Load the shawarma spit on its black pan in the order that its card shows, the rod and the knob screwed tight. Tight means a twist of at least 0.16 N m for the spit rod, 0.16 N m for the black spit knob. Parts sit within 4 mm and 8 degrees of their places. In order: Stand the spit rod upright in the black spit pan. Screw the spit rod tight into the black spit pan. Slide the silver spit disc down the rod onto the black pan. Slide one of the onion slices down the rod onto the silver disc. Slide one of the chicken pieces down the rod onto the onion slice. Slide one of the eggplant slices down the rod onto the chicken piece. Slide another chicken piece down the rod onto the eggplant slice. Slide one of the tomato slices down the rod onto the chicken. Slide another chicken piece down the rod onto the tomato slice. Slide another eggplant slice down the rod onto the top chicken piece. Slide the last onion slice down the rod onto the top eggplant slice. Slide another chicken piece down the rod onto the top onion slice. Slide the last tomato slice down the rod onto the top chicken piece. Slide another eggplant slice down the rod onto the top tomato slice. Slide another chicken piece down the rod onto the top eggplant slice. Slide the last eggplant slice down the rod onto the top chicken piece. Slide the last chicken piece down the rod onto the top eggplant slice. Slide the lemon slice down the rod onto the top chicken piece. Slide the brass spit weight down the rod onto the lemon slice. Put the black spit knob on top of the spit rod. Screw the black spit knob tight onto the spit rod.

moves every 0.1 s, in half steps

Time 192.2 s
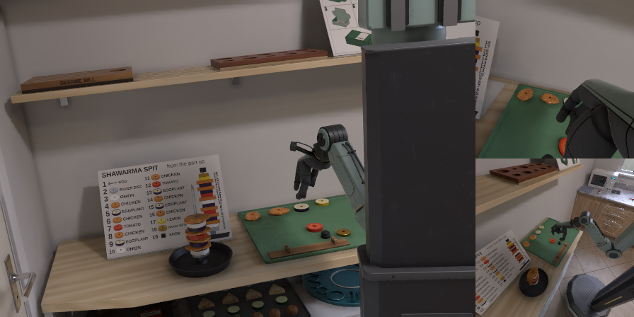C516 R535642633465593503501497600037t519518637i520596639m508553590r487548579e586640535

R543572547t499499501
R544574549t501499501
R544574549
R546566550
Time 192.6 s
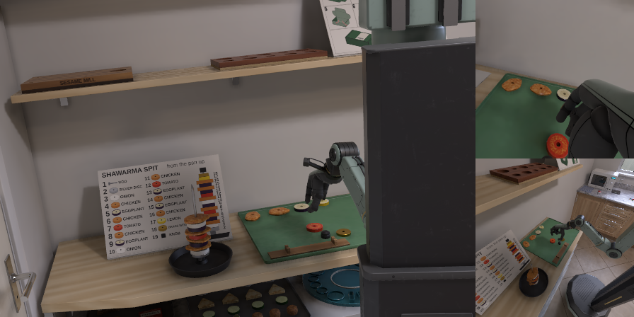C516 R545658644464593502500498600038t519517638i520595640m508553590r487548579e587640535

R546556550
R538540541
R527524528502500499500
R515510515
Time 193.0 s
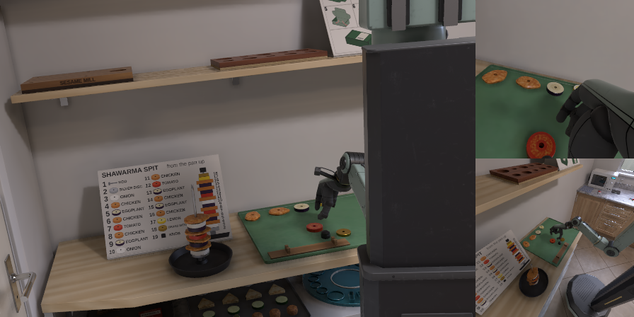C516 R553668653464593502500498600038t519517638i520595640m508553590r487548579e588639539

hold
R500500500
hold
hold
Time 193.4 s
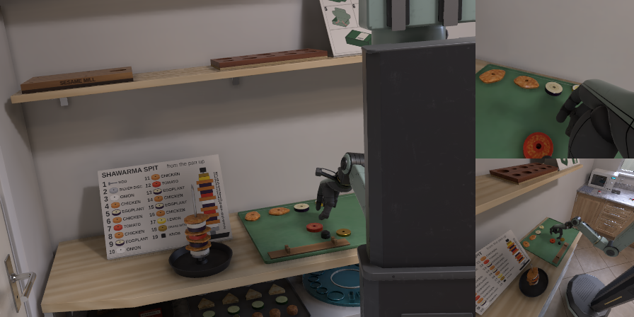C516 R554668653464593503500497600038t519517638i520595640m508553590r487548579e588639539

R496510500
R489522500
R485536500
R481546501
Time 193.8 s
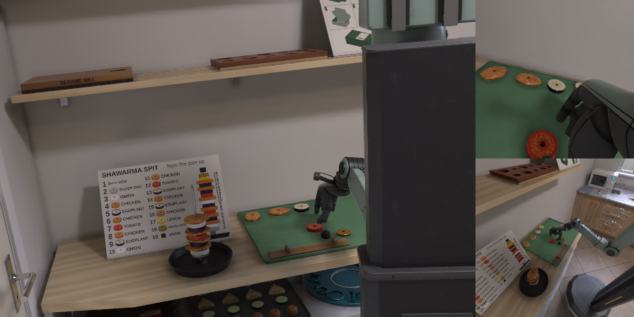C516 R552673653464593503500497600038t519517638i520595640m508553590r487548579e588639538

R483546501
R487536501
R492522501
R498512501t501501499i500499499
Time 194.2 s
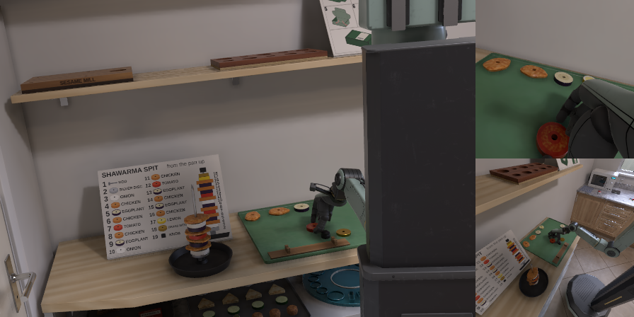C516 R549680654464593503500497600038t520517638i520595640m508553590r487548579e587639538

R497514499t501504493i501496493
R496516500t501505492i501495492
R496516502t501504493i502496493
R498510501t500500502i500499501
